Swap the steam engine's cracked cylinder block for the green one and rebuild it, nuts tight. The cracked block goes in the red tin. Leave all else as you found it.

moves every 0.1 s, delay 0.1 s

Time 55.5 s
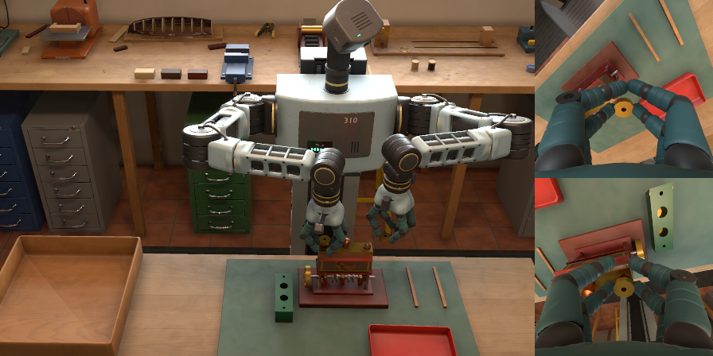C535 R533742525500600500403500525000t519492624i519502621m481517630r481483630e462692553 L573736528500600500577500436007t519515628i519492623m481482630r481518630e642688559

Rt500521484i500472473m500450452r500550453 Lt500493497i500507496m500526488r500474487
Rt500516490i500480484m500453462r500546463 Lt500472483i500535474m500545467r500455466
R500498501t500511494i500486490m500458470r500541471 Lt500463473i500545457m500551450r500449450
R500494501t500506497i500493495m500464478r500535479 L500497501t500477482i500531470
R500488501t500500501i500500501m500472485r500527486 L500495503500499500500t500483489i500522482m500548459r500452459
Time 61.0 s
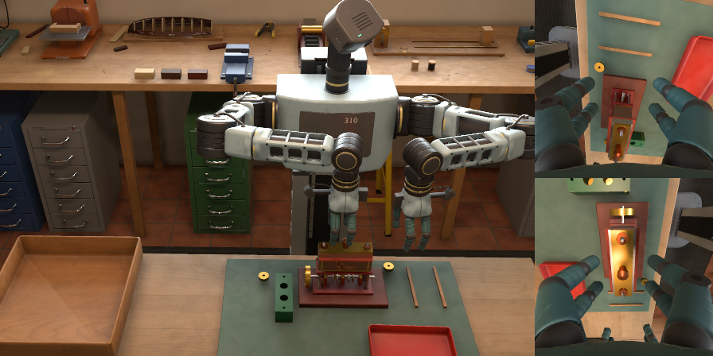C535 R546736529499600500502500600055t519464631i519535631m481536631r481464631e473684552 L585739529500600501504501400067t519542631i519458631m481458631r481542631e652693565

R507500500
hold
L499499501500501500500
hold
L500499501500500500500
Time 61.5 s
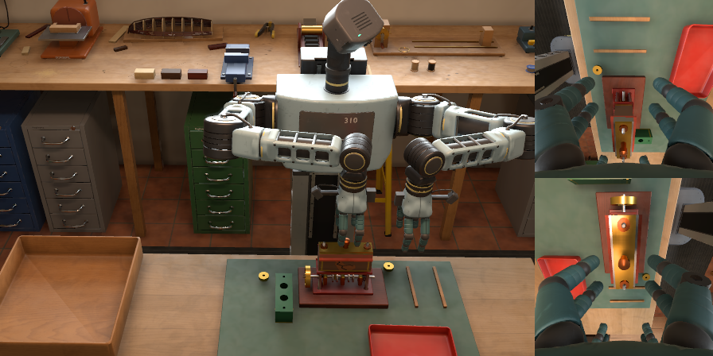C535 R548736529500600500502500600055t519464631i519535631m481536631r481464631e475684552 L585738528500600500498500400067t519542631i519458631m481458631r481542631e652693565

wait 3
R498499501 L498500502
hold
hold
L499499501
R499500501
hold
hold
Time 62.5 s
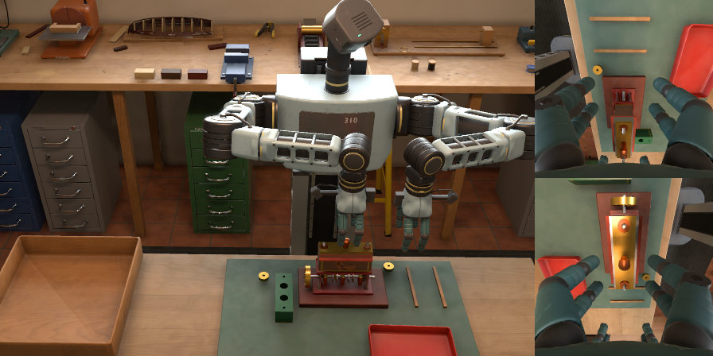C535 R548736529500600500502500600055t519464631i519535631m481536631r481464631e475684552 L585738528500600500498500400067t519542631i519458631m481458631r481542631e651693565

R499504501
R499509502
R498517502
R498522502
R498523501
R499521501
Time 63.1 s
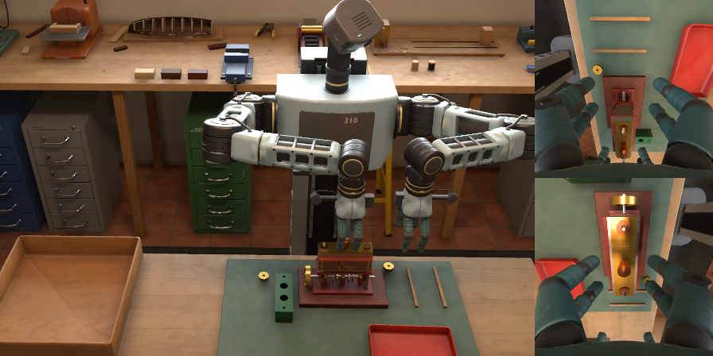C535 R547742529500600500502500600055t519464631i519535631m481536631r481464631e474687551 L585738528500600500498500400067t519542631i519458631m481458631r481542631e651693565

R499517501
R499513502
R499509502
R499506501t500506500i500495500m500494500r500506500
Rt500510500m500490500r500510500
